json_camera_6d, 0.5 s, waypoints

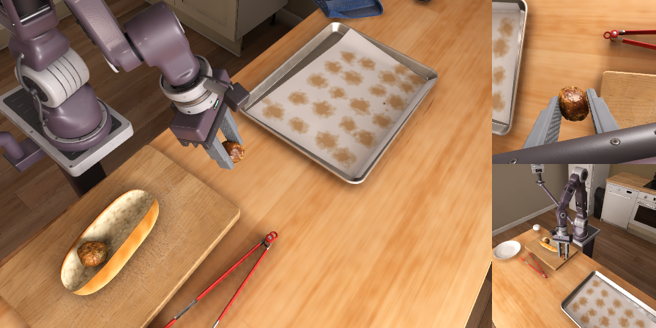R -28 -22 617, 28 50 82, -31 86 -41, 36. Camera 635, 7 -55 -83
{"arm": {"position": [-0.028, -0.022, 0.617], "rotation": [0.908, 0.142, -0.394, -0.313, 0.856, -0.413], "gripper": 0.036}}

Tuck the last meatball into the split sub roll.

{"arm": {"position": [-0.100, 0.024, 0.582], "rotation": [0.899, 0.315, -0.304, -0.425, 0.790, -0.441], "gripper": 0.035}}
